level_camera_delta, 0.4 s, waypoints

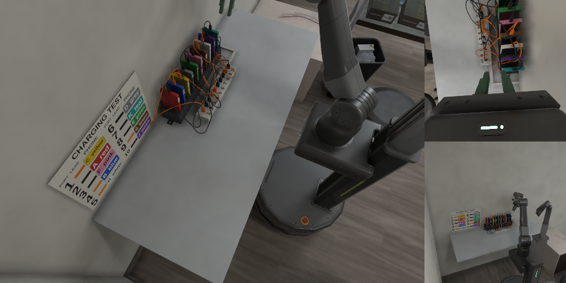R 55 715 959, -15 93 -33, -91 0 42, 26. Base. Camera 991, 0 89 46, 100 0 0

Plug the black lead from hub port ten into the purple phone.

R607488449522499490524 B500500500
